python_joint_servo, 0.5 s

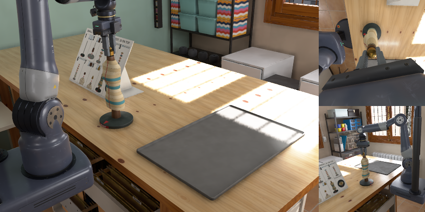R joints -26 16 79 0 85 -83, 424 175 298, 0 0 -100, 95 32 0, 26. Torso joints 589. Base. Camera -228 -888 647, 58 69 -43, 76 -65 -3
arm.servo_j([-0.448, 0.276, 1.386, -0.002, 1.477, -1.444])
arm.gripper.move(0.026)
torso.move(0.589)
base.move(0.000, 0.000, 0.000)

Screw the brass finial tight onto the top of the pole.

arm.servo_j([-0.448, 0.277, 1.386, -0.002, 1.479, -0.282])
arm.gripper.move(0.013)
